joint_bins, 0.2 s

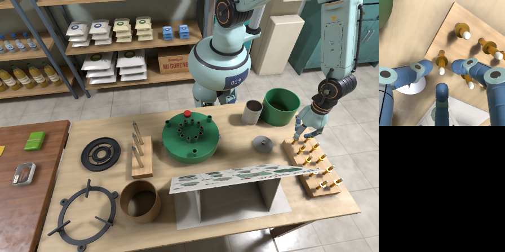R joints 0 41 105 1 30 22, 489 5 108, 0 1 -100, 92 -38 0, 30, tips 0 -22 146, 20 11 147, -20 12 146. Torso joints 317. Base. Camera 654 -610 766, -52 30 -80, 52 86 -1

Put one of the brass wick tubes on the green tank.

128 131 128 127 125 130 40 128 130 128 126 127 128 130 127 128 128 128 128 128
